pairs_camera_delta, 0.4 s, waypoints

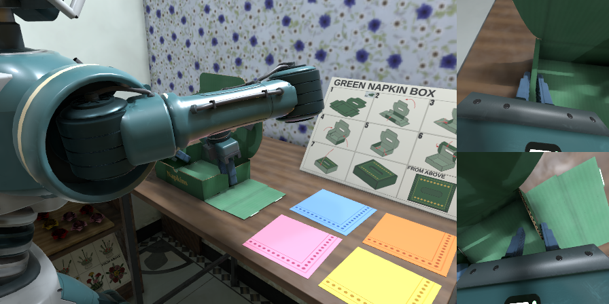R 1 68 900, 20 87 46, 50 31 -81, 34. L -139 15 1022, 50 38 78, 68 39 -62, 13. Base. Camera 421, -1 -93 -37

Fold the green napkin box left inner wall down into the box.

R: position x=+13 y=-25 z=-22 rotation rx=-1.0 ry=-7.5 rz=+0.2 | L: position x=-1 y=+11 z=+7 rotation rx=+2.0 ry=-0.8 rz=-0.9 grip=-4 | base forward=+0 left=+0 turn_left=+0.0
